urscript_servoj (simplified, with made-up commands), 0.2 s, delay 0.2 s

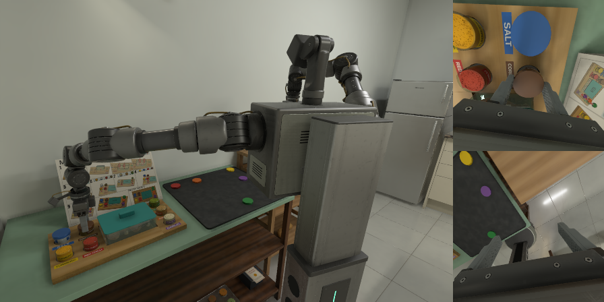R joints 133 25 -129 88 -74 39 145, 559 -281 1178, 0 0 -100, 0 -100 0, 110. L joints 65 77 -89 50 -68 10 -15, 343 767 838, 0 1 -100, 99 16 0, 55. Torso joints 763. Base. Camera -564 490 1402, 90 -31 -30, -31 -95 3
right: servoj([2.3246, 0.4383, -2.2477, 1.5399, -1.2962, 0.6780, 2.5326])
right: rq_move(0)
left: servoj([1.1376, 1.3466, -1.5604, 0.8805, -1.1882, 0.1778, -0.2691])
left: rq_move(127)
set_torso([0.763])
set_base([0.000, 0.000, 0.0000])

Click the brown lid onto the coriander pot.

right: servoj([2.3251, 0.4353, -2.2486, 1.5362, -1.2973, 0.6802, 2.5308])
left: servoj([1.1549, 1.3533, -1.5535, 0.8901, -1.2129, 0.1696, -0.2767])
left: rq_move(153)
